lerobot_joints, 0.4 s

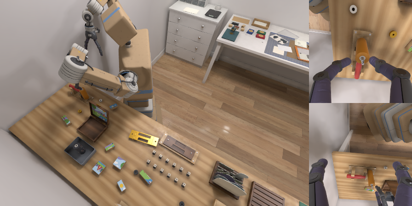R joints 154 28 -105 120 -62 45 44, 308 -141 244, 11 17 -98, -85 53 0, 126, tips 0 -74 146, 0 74 147. L joints 140 18 -110 118 -62 25 78, 363 125 155, 19 -8 -98, 41 91 1, 35, tips 0 25 146, 0 -26 146. Torso joints 382. Base. Camera -61 854 945, -6 -58 -81, -100 7 3
{"right_j1.pos": 153.7, "right_j2.pos": 27.7, "right_j3.pos": -104.9, "right_j4.pos": 119.6, "right_j5.pos": -61.9, "right_j6.pos": 45.3, "right_j7.pos": 44.2, "right_grip.pos": 100, "right_thumb_x.pos": 0.0, "right_thumb_y.pos": -74.4, "right_thumb_z.pos": 146.1, "right_index_x.pos": 0.0, "right_index_y.pos": 73.6, "right_index_z.pos": 146.7, "left_j1.pos": 140.1, "left_j2.pos": 17.9, "left_j3.pos": -109.8, "left_j4.pos": 118.2, "left_j5.pos": -61.7, "left_j6.pos": 25.1, "left_j7.pos": 78.0, "left_grip.pos": 28, "left_thumb_x.pos": 0.0, "left_thumb_y.pos": 25.2, "left_thumb_z.pos": 145.9, "left_index_x.pos": 0.0, "left_index_y.pos": -26.3, "left_index_z.pos": 146.4, "t1.pos": 381.9, "forward.pos": 0.0, "left.pos": 0.0, "turn_left.pos": 0.0}

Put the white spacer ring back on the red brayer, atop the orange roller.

{"right_j1.pos": 153.5, "right_j2.pos": 27.8, "right_j3.pos": -105.0, "right_j4.pos": 119.7, "right_j5.pos": -61.8, "right_j6.pos": 45.1, "right_j7.pos": 44.3, "right_grip.pos": 100, "right_thumb_x.pos": 0.0, "right_thumb_y.pos": -74.4, "right_thumb_z.pos": 146.1, "right_index_x.pos": 0.0, "right_index_y.pos": 73.6, "right_index_z.pos": 146.8, "left_j1.pos": 135.0, "left_j2.pos": 17.5, "left_j3.pos": -109.6, "left_j4.pos": 130.5, "left_j5.pos": -59.6, "left_j6.pos": 21.9, "left_j7.pos": 88.9, "left_grip.pos": 25, "left_thumb_x.pos": 0.0, "left_thumb_y.pos": 25.3, "left_thumb_z.pos": 146.4, "left_index_x.pos": 0.0, "left_index_y.pos": -24.0, "left_index_z.pos": 147.0, "t1.pos": 382.6, "forward.pos": 0.0, "left.pos": 0.0, "turn_left.pos": 0.0}
